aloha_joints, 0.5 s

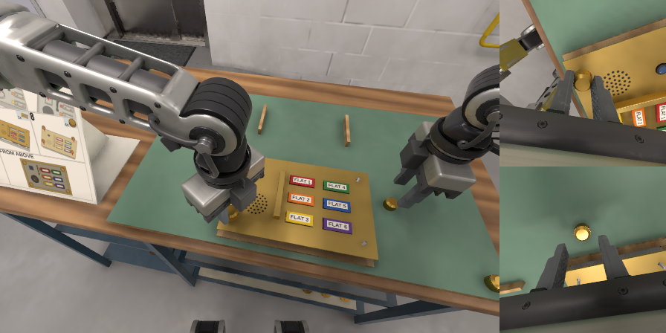R joints 104 72 -118 126 -95 75 -23, 340 -288 74, 0 1 -100, -97 23 0, 41. L joints 96 21 -106 123 -93 76 149, 294 34 83, 0 0 -100, 72 -69 0, 24. Torso joints 427. Base. Head 0 53. Camera 114 0 451, 60 0 -80, 0 -100 0
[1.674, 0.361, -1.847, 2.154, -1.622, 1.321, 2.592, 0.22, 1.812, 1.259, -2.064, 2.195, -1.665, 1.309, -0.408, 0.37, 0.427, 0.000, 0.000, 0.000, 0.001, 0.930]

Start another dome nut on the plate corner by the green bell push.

[1.670, 0.361, -1.849, 2.154, -1.628, 1.318, 2.597, 0.00, 1.783, 1.253, -2.076, 2.186, -1.697, 1.284, -0.419, 0.37, 0.427, 0.000, 0.000, 0.000, 0.002, 0.930]
